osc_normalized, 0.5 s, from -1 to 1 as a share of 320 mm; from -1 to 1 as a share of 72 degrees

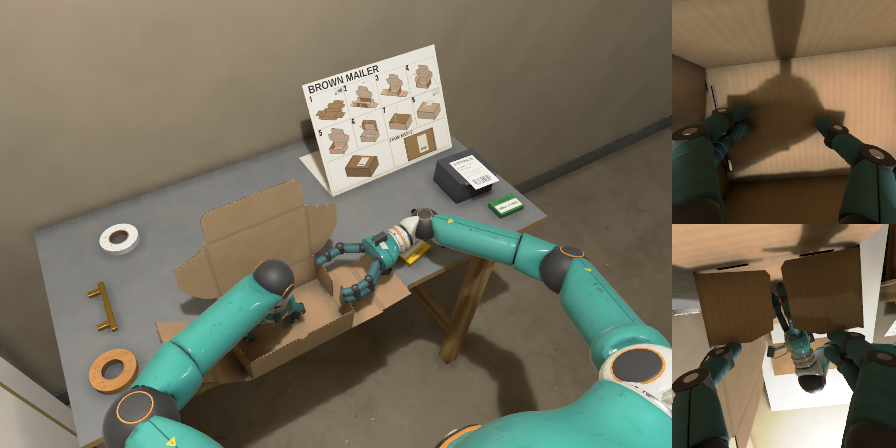R 581 -41 90, -2 99 -16, -100 0 9, 94, tips 0 -57 147, 12 55 146, -12 53 147. L 582 114 20, 24 -1 -97, -14 -99 -3, 74, tips 0 45 145, 12 -45 147, -12 -47 145. Base. Camera 45 276 930, 58 -34 -74, -50 -87 1

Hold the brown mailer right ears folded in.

[0.019, 0.019, -0.005, -0.002, -0.018, 0.001, -0.41, 0.000, 0.012, -0.003, 0.000, 0.007, -0.001, 0.000, 0.005, 0.000, 0.001, 0.000, 0.007, 0.000, 0.000, 0.000, -0.19, 0.000, 0.000, 0.000, 0.000, 0.000, 0.000, 0.000, 0.000, 0.000, 0.000, 0.000, 0.000]
